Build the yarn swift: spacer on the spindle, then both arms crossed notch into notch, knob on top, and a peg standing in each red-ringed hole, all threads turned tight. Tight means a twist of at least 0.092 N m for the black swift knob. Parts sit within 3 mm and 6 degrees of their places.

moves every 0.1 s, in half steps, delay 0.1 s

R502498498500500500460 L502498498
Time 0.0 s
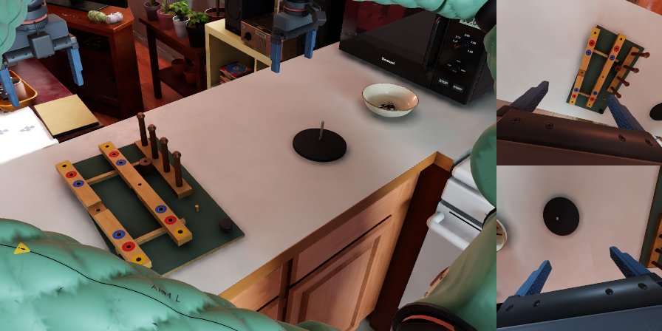C538 R532624510500600500427500431110e657590517 L412605435500600500573500569110e435569311

R498498496500502500460 L500496496
R492498495500506500460 L497496492
R481496489502510498460 L491496487
R469496482504516498464 L483498481
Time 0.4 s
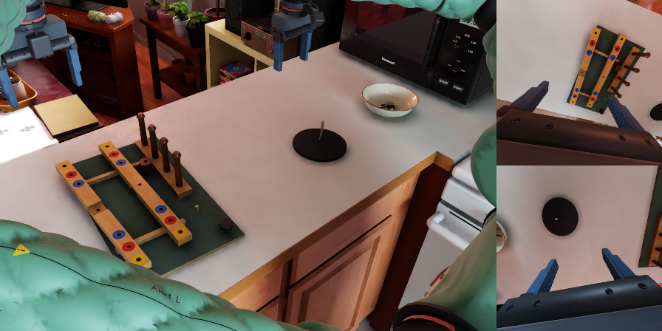C538 R530624509501600500425501434064e655589517 L411605434500600500573500569110e435570310

R454496477504524496500 L474498472
R442498472504532496500e421476494 L467498464
R436496469504536496500e415472490 L461498459
R433496467506536496500e411472486 L454496451
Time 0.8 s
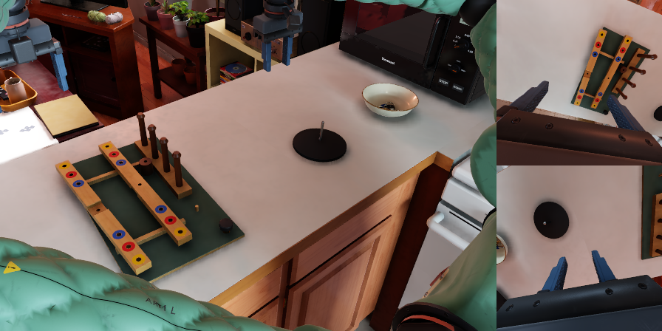C538 R517624504505600502411505455046e642583515 L403605426500600500573500568110e434572305

R431496467508538497500e407474485 L446496444e493514480
R431496467508538497500e406476481 L439496438e492516478
R432496469508538497500e406478479 L435496435e492518478
R434498469506538498500e406482477 L435498435e491522483
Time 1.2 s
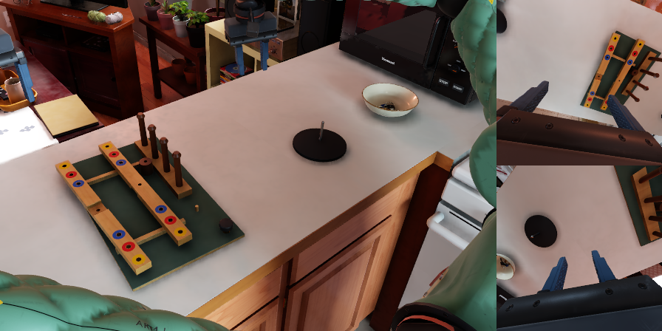C538 R504624498508599506403510478046e625577511 L391605415500600500573500568110e433575297

R434496469508536497500e406484473 L439496438e491520487
R434496471508538497500e403484469 L446496444e493516490
R434498471508538497500e403486467 L454496451
R434498471508538499500e405488463 L463496459
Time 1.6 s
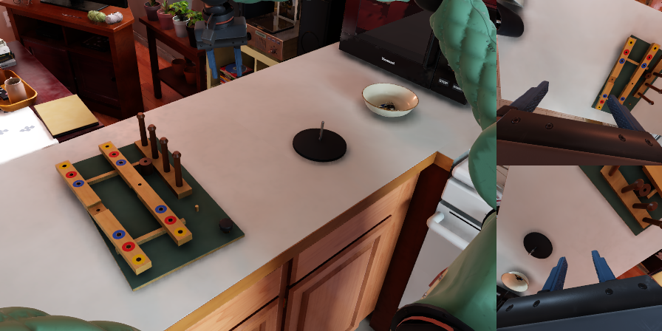C538 R487624491513599508401513509046e609572505 L378605402501600500573500568110e432578291

R432498469510538499500 L472494468
R434498469510536499500 L476496474
R434496469510536499500 L485496483
R436496471512536499500 L491496489
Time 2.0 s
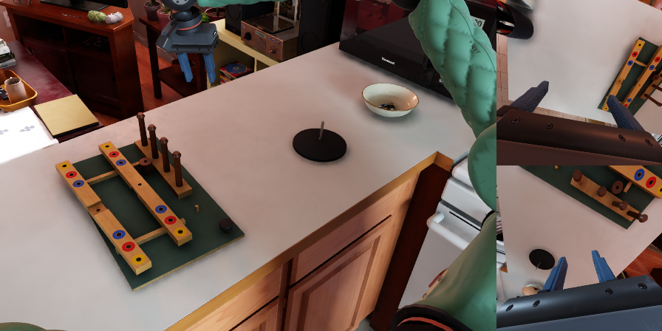C538 R474624485517598511406513533046e592568497 L373605397500600500573500569110e432579288

R434498471512536499500e404498447 L498494494
R434502469512536501500e404502445
R433510467512538501500e404512443
R434522469512538501500e402522443
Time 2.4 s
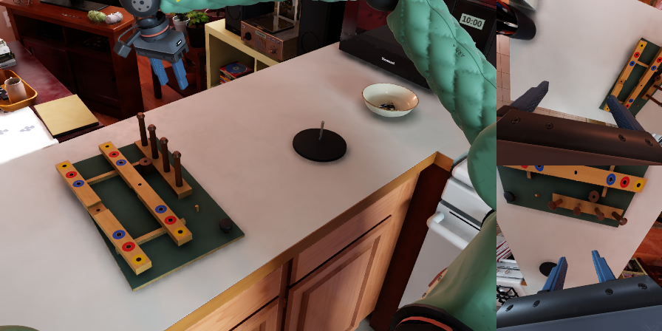C538 R457626478522597514421509561046e575566486 L372605397500600500573500569110e432579288

R436538473512534501500
R436556471512534501500
R446576476512530501500
R456592479510524501500
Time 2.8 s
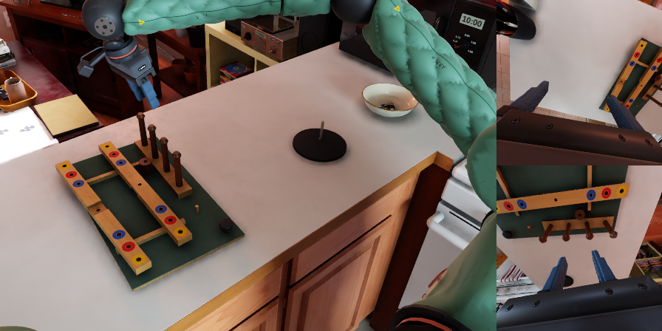C538 R445637473525595517436504576046e559572477 L372605397500600500573500569110e432579288

R471598486506516502500
R481600491504510502500e447562486 L506496500
R492590495502506502500
R498574496502504502500
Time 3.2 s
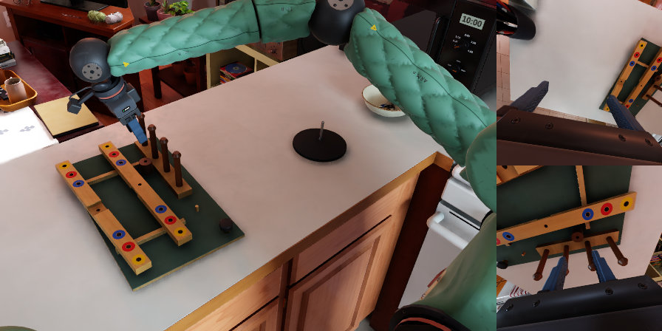C538 R440658471526595518443501582046e551581475 L372605397500600500573500569110e432579288

R502554498
R502536498
R502516500
hold
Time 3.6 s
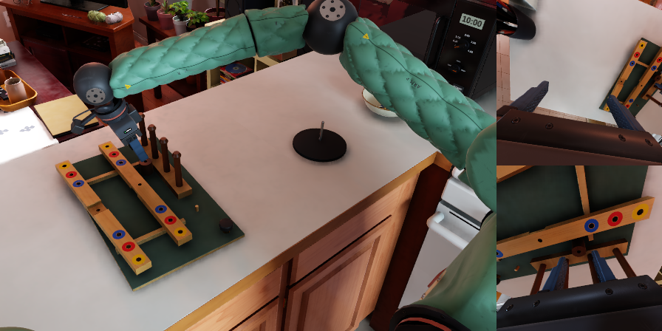C538 R440667471526595518443500582046e550585476 L372605397500600500573500569110e432579288

hold
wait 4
R506496500 L506494500
R506494500 L508492499
R506494500
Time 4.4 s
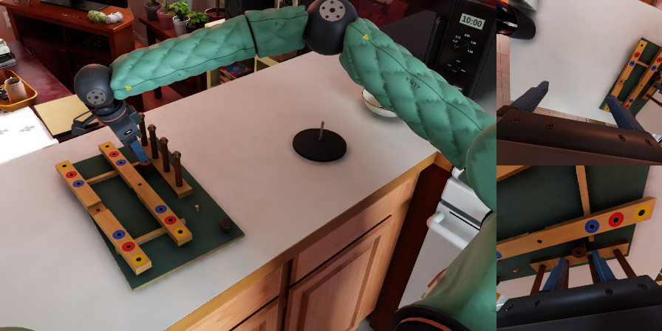C538 R440667471526595518443500582046e550585477 L372605397500600500573500569110e432579288

hold
hold
R504502502
R506510504
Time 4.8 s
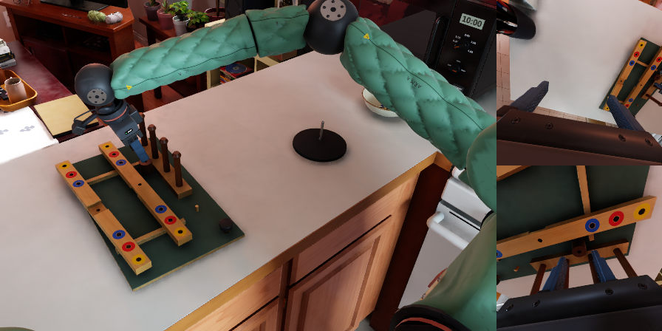C538 R440667471526595518443500582046e550585477 L372605397500600500573500569110e432579288

R510522505
R512530505
R515534507
R513530507
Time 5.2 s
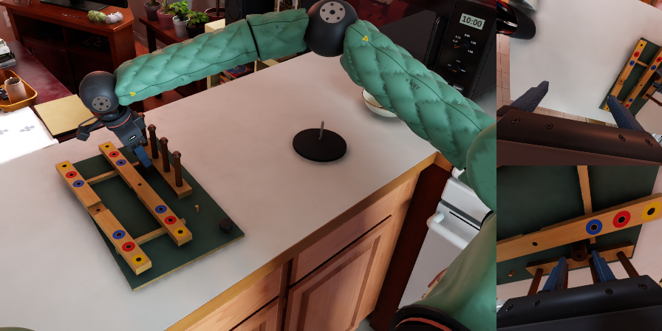C538 R442674472526595518443500582046e551588479 L373605397500600500573500569110e432579288

R510522505
R508514501
L504496500
R504500500
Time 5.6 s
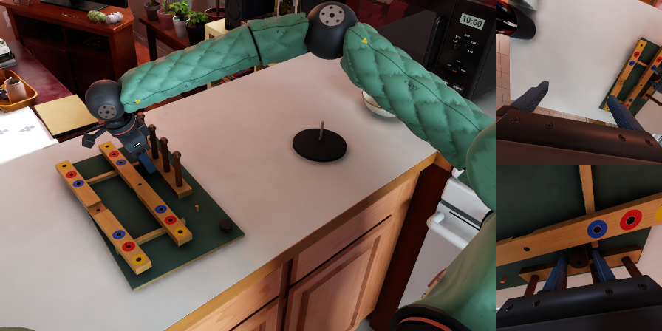C538 R443677472526595518443500582046e551590480 L373605397500600500573500569110e432579288

R502498500500500500477
hold
hold
R504496500
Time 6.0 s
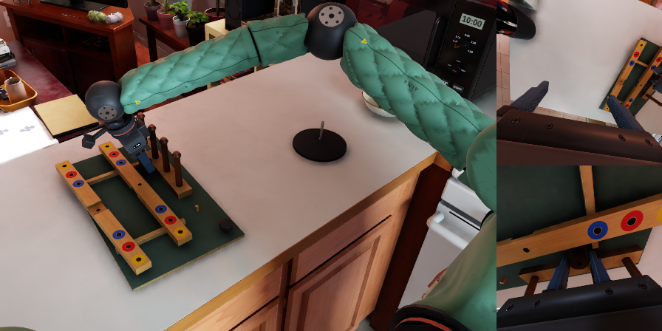C538 R443677473526595518443500582029e551590480 L373605397500600500573500569110e432579288

hold
hold
R504496500500500500493
R504496500500500500504
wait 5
R502492500
R502486500
R502474500
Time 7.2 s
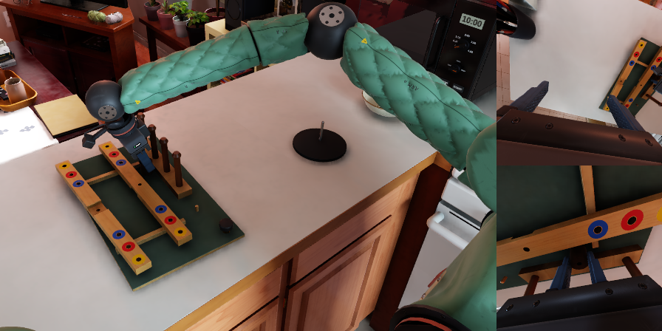C538 R443677473526595518443500582029e551589480 L373605397500600500573500569110e432579288

R504460500e491496487
R504438500e491486483
R504418500e493482482
R506406500e495480482
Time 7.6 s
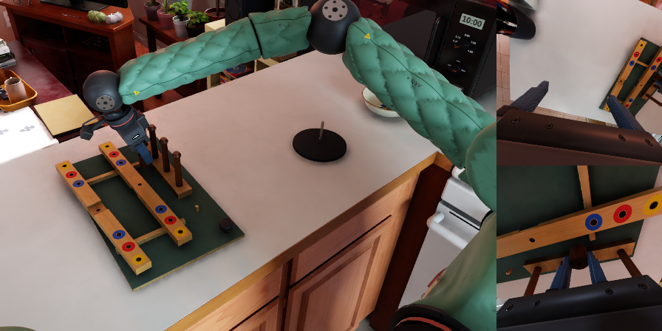C538 R443667473526595518443500582029e553583478 L373605397500600500573500569110e432579288

R510398503500498500500e501474484
R523400506498494500500e514470493
R541408511498488502490
R566428519498482502500
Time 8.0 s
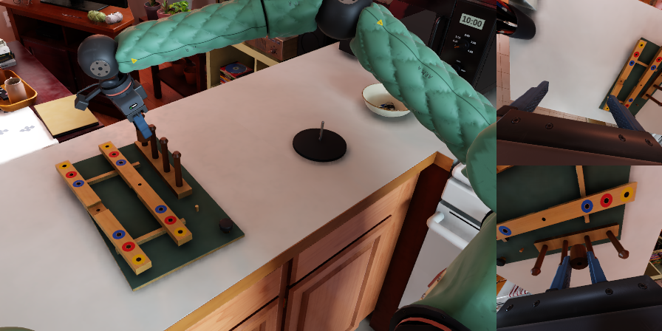C538 R446647473525595518441500581029e560573479 L372605397500600500573500569110e432579288

R584446526496478502500
R597464531496474500500
R603478533496470500500e586488552
R605488533496470502500e590492550
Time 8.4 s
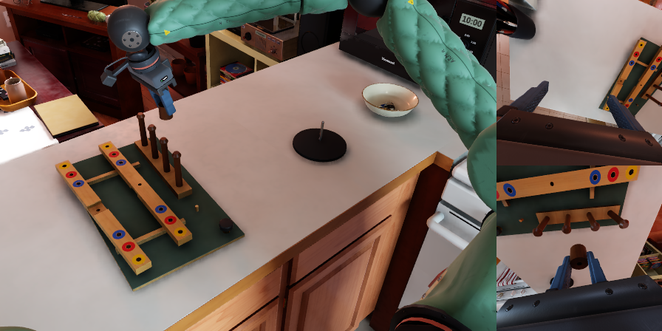C538 R463637479520596520428500569029e580566489 L373605397500600500573500569110e432579288

R607494532498470502500
R606496530498470500500
R606498530498468500500
R603496533498470500500e593512541
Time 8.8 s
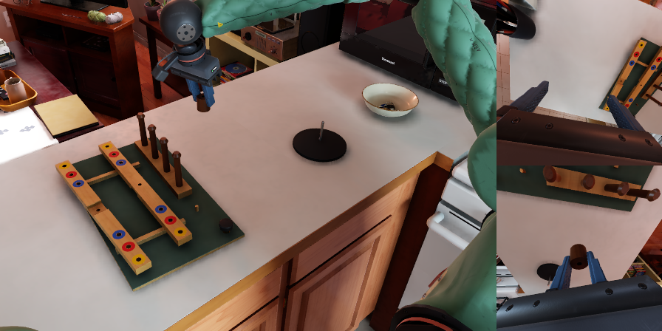C538 R487637486513596523413500549029e604565500 L373605397500600500573500569110e432579288

R605496534500470500500e599512537
R607498532500470500500e601518535
R607500532500468500500e603526533
R604498531502470500500e602528529
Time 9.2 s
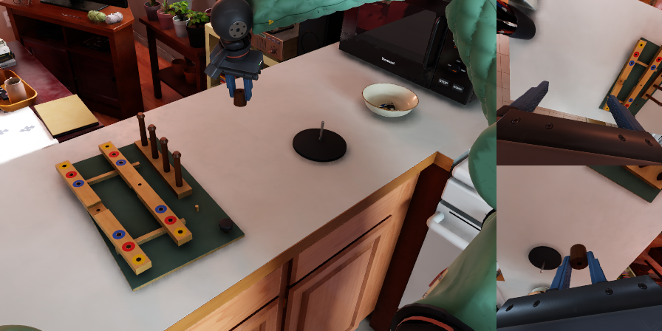C538 R509637493507596526404500528029e629567507 L373605397500600500573500569110e432579288

R604500531502470500500e604532525
R607500532502470500500e610536520
R605502533502470500500e607540516
R605504533504470500500e607544512
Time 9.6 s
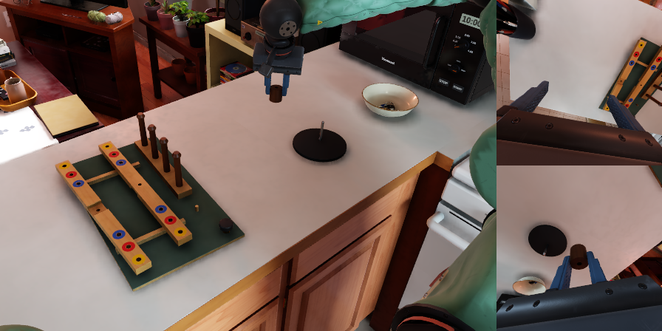C538 R531637500500596528400499506029e655574510 L373605397500600500573500569110e432580288

R600508531504470500500e605548506
R596518529504472498500e601554505
R588530526504476498500e588558504
R564542519502482498500e561552506
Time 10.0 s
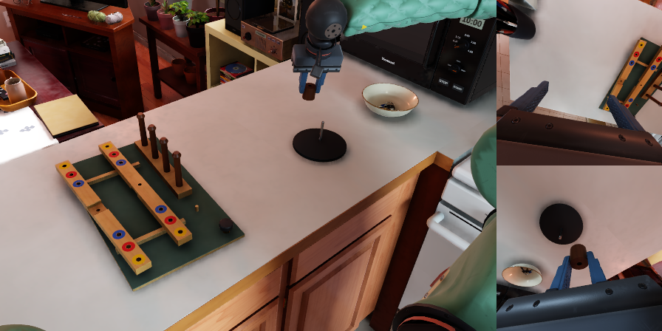C538 R548640505496595530401499487029e678585511 L373605397500600500573500569110e432580288

R541552513502488500500e534542506
R521552507e511528507
R508542499500498500500
R502526498
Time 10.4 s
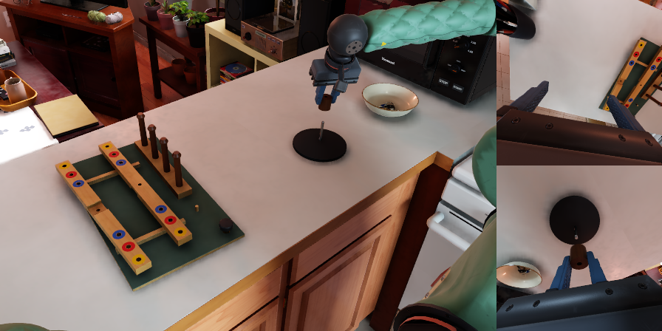C538 R556652507494595531402500480029e684592511 L373605397500600500573500569110e432580288

R502512498
R502502498
hold
R502498500
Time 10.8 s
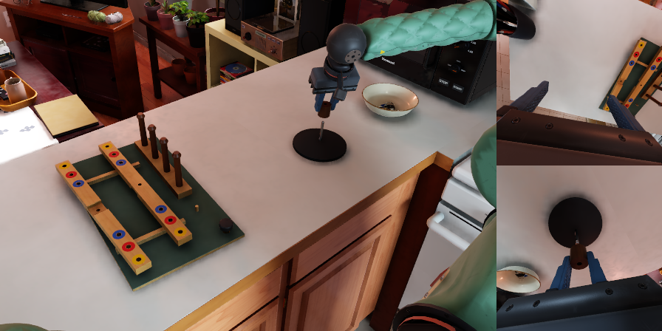C538 R556654507494595531402500480029e684592512 L373605397500600500573500569110e432580288

hold
hold
hold
hold
hold
R502498498
hold
R502498498
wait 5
R504506500
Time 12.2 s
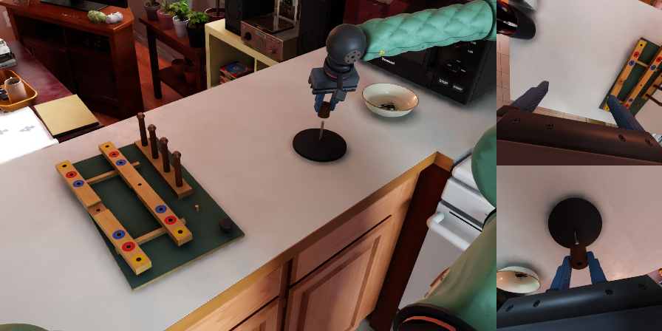C538 R555654507494595531402500480029e684593512 L373605397500600500573500569110e432580288

R504514498
R504518498
R504518498
R502518500
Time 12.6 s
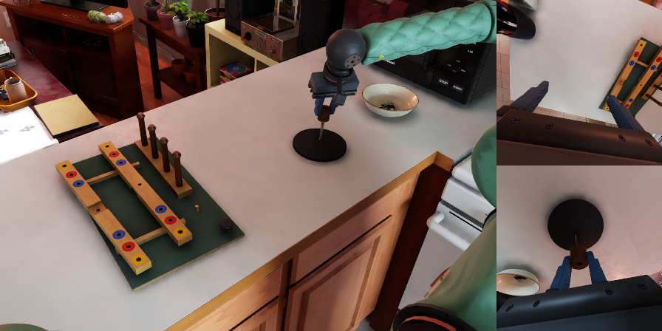C538 R556658507494595530402500480029e684594512 L373605397500600500573500569110e432580288

R502520500
R502530500
R504542498e482508507
R502550500
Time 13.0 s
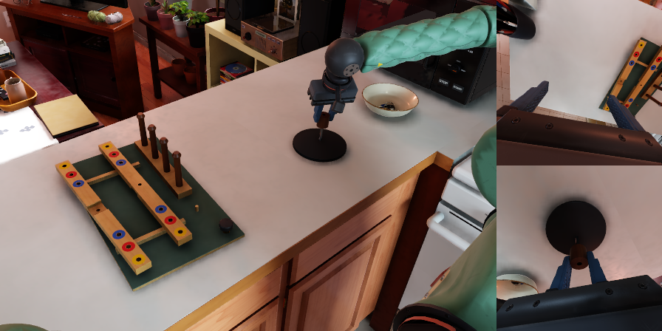C538 R556665507494595530402500480029e683596513 L373605397500600500573500569110e432580288

R502550500
R504542500
R504526498
R502510498
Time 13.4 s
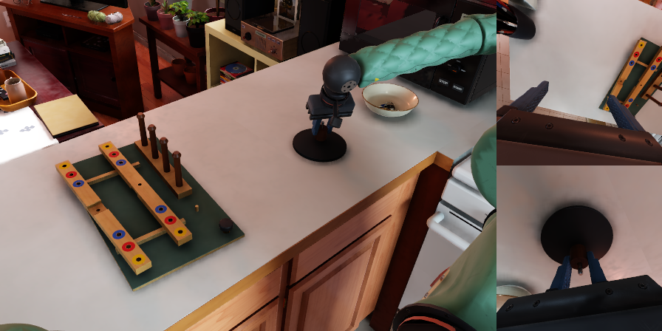C538 R556674507494595531402500480029e682599514 L373605397500600500573500569110e432580288

hold
hold
R502498500500500500517
hold
hold
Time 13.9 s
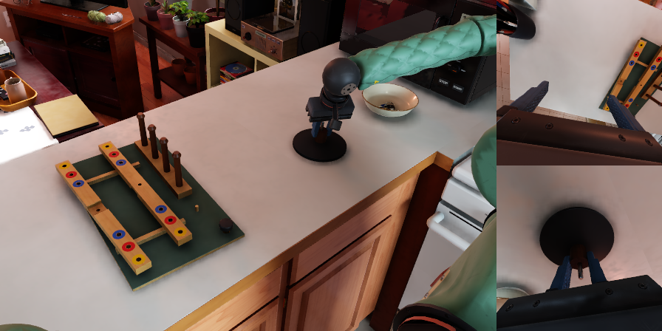C538 R556674507494595531402500480046e682600515 L373605397500600500573500569110e432580288

hold
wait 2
R502488498
R502478498
R502460500
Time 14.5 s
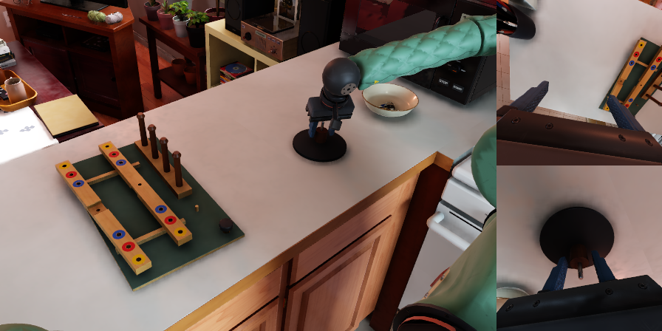C538 R556673507494595531402500480046e682599514 L373605397500600500573500569110e432580288

R502444500e494478494
R500430498e491470493
R491424493e484468495
R469426482498496498500e456458499
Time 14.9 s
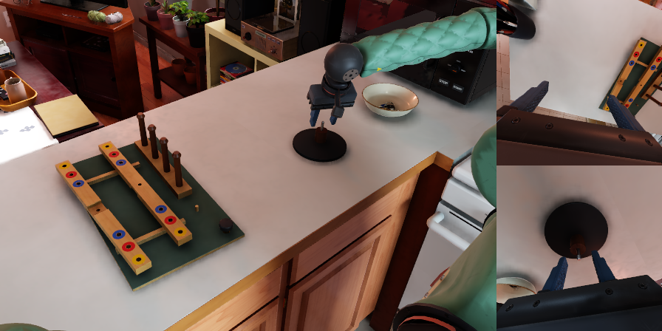C538 R555661507494595531402500480046e683594513 L373605397500600500573500569110e432580288

R444434470496494496500e426448503
R423446459496492496500e398446503
R412460454496492496503e390454504
R408470451496490496500e384460502
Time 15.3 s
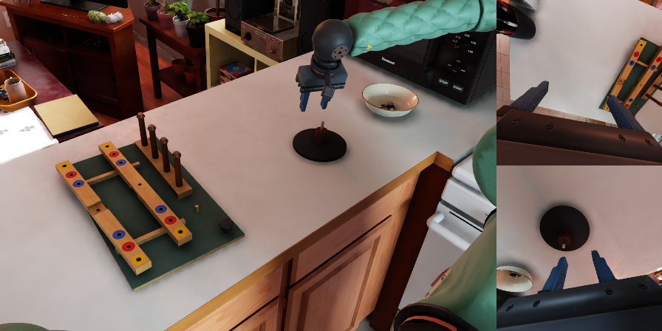C538 R543649501495596528403502475046e666583513 L373605397500600500573500569110e432580288

R406478449494490496500e380466501
R408484451494492498500e384472498
R408488451494492498500e381480495
R408492451494490498500e381486493
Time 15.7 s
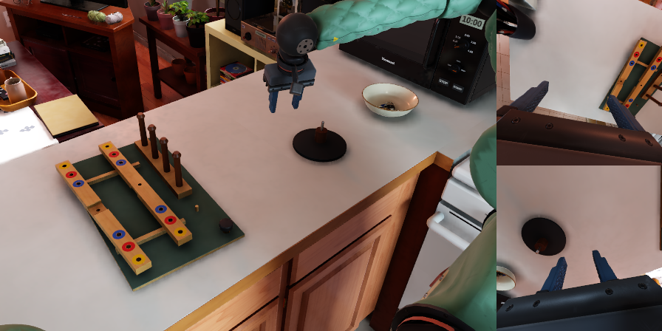C538 R522645490496597524405503469049e643576512 L372605397500600500573500569110e432579288

R406494449494490496500e381490489
R404496451494490496500e381496487
R404496451494490498500e382502482 L504496500
R408498451494490498500e388506480
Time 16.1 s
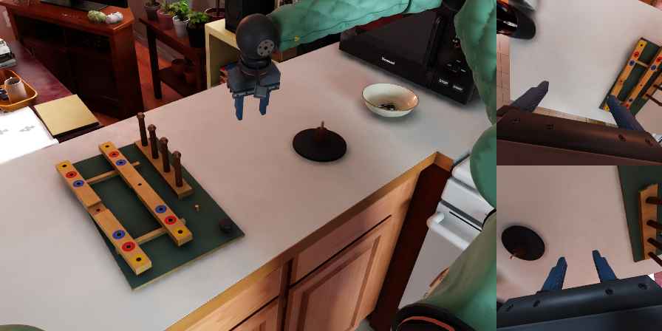C538 R502644480497598519407504462049e620573508 L372605397500600500573500569110e432579288

R408498451494490498500e388510478
R406496449494490498500e386514474
R406498451494490498500e388516470
R406498451494490498500e387520466
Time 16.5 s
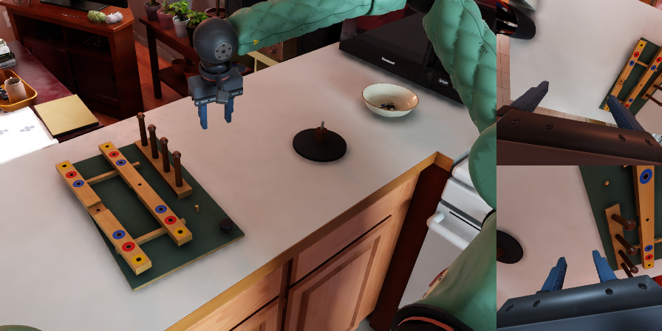C538 R479645468498599514411504455049e599573503 L373605397500600500573500569110e432579288

R404498451494490500500e389524464
R406500451494490500500e393526460
R408502449494490498500
R408504451494490498500
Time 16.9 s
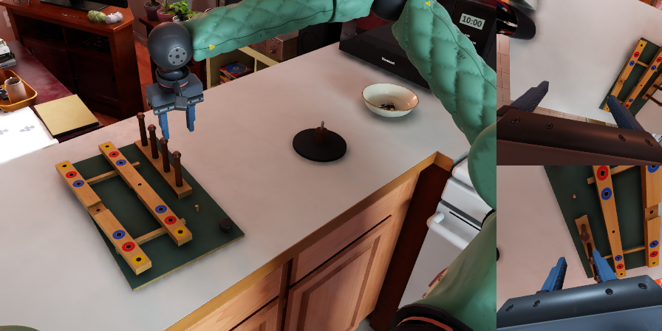C538 R461645459499600509414504449049e579577495 L372605397500600500573500569110e432579288

R408508451494490500500
R408514451494490500500e394542444
R408518453494490500500e397542439
R410526454496490500500
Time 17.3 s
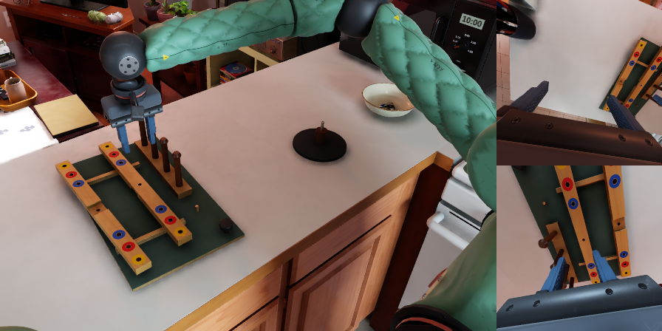C538 R438648448500600504418502442049e560583485 L372605397500600500573500569110e432579288

R417536456496492500500
R427550459496492500500
R440558468496494500500
R458562477496496500500
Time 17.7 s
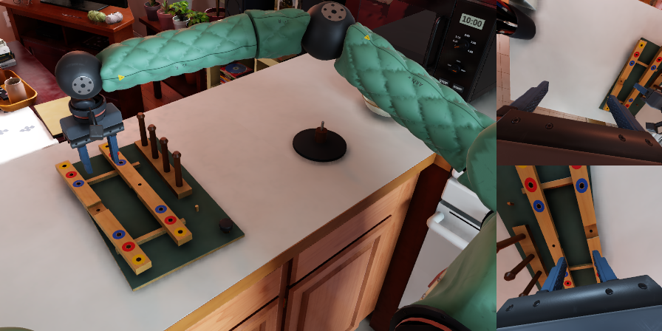C538 R423657440500600501422501438049e544593474 L372605397500600500573500569110e432579288

R477556488
R494538496500498502500
R502522500
R504508500
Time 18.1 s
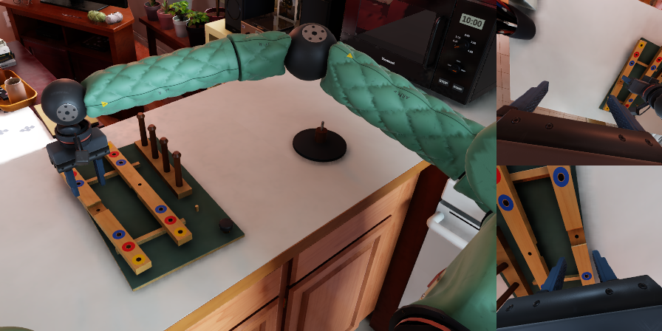C538 R418668438500600500423500437049e541599473 L372605397500600500573500569110e432579288

hold
hold
hold
hold
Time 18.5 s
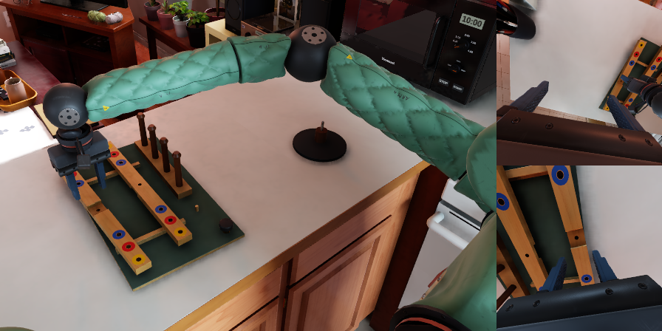C538 R418669438500600500423500436049e540599473 L372605397500600500573500569110e432579288

hold
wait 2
R504496502
hold
hold
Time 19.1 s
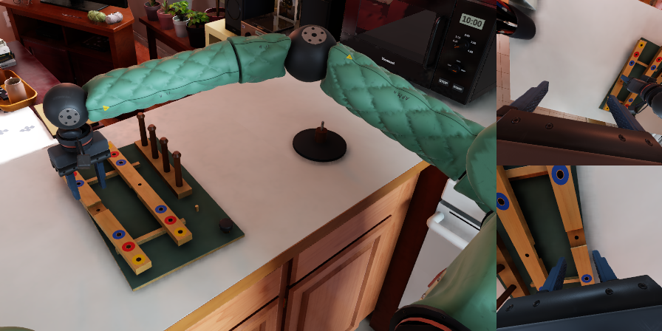C538 R418669438500600500423500437049e541599473 L372605397500600500573500569110e432579288

R504496500
hold
R504498500
R502506498
R502516498
R502530498e479528485
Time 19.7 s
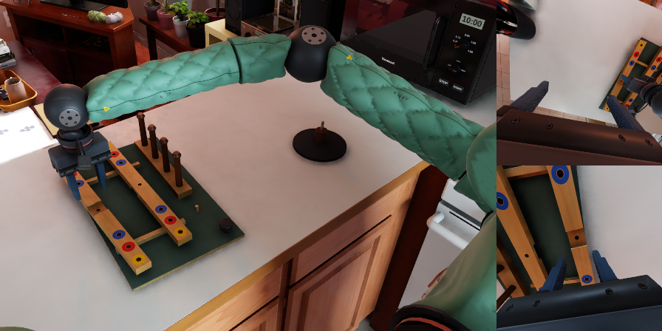C538 R418671438500600500423500437049e540600473 L373605397500600500573500569110e432579288

R502540498
R502536498
R502524500
R504510500
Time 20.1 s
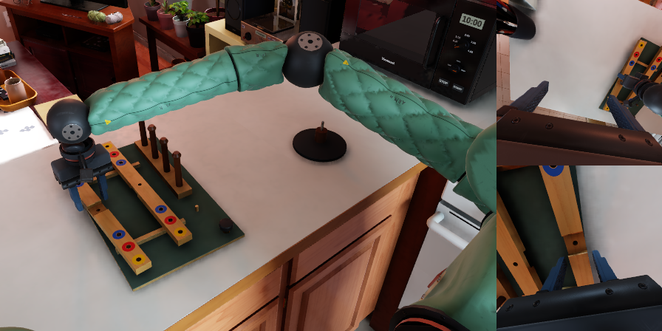C538 R418679438500600500423500437049e539603473 L372605397500600500573500569110e432579288

hold
hold
R502496500500500500477
R502496500
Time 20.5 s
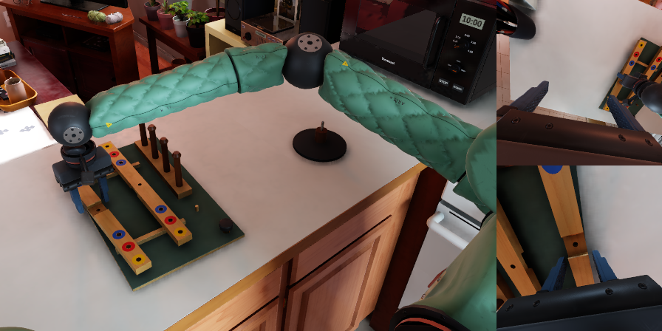C538 R418679438500600500423500437049e539604473 L373605397500600500573500569110e432579288

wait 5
R504496500500500500490
hold
hold
hold
hold
R502492500
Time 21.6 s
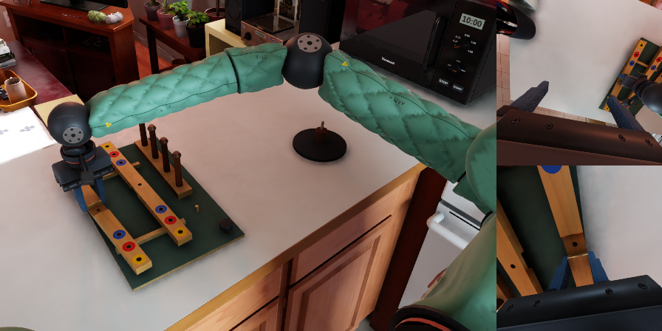C538 R418679438500600500423500436033e539604473 L373605397500600500573500569110e432579288

R504484500
R504470500
R506456502
R514436505500502500500
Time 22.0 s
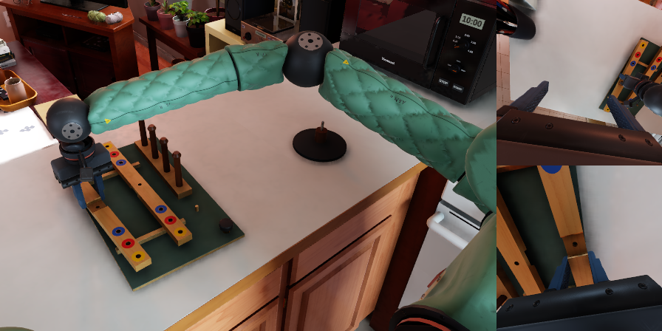C538 R418673438500600500423500437033e540601473 L372605397500600500573500569110e432579288

R525422512500504500500
R540416521500506500500
R556416530500506500500e536462523
R571424539498508500500e549462535
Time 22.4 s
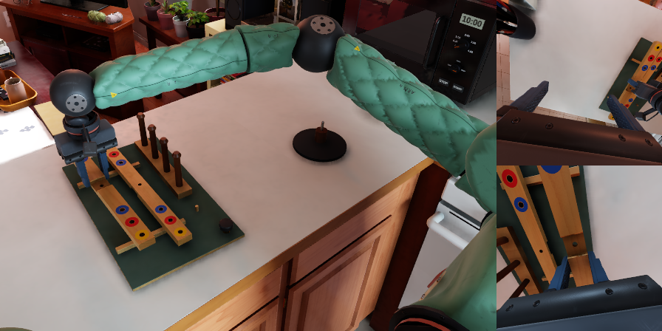C538 R425658442500600500421500439033e548592478 L373605397500600500573500569110e432579288

R584436546498510500500
R590452550500512498500
R592462549500512498500
R596470553500512498500e572486549
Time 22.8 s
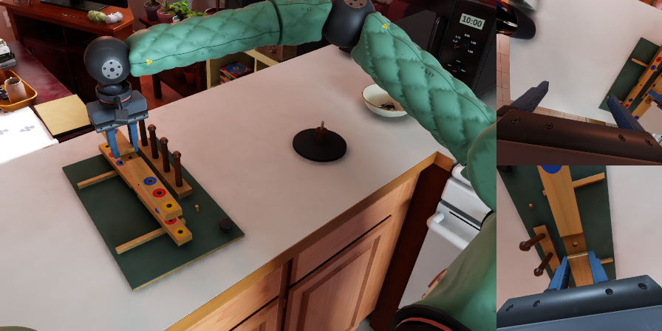C538 R443648451500600500416500446033e565584489 L373605397500600500573500569110e432579288

R598480553500512500500e576490549
R602484555500512500500e580494548
R602488555498512498500e580500546
R600492555498512498500e579502542
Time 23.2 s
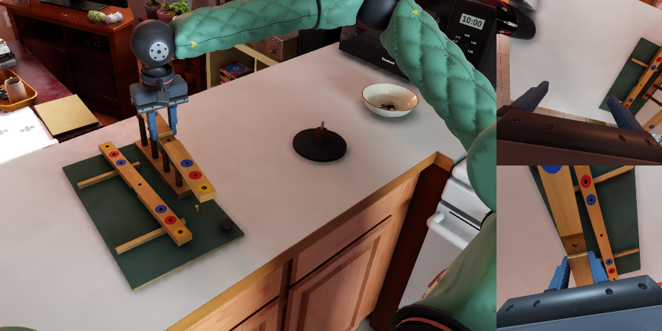C538 R466645464500600500411500454033e585580500 L373605397500600500573500569110e432579288

R598494555500512498500e581504540
R600496555500512500500e583510540
R600496555500512500500e585510536
R600496555500512498500e587512532
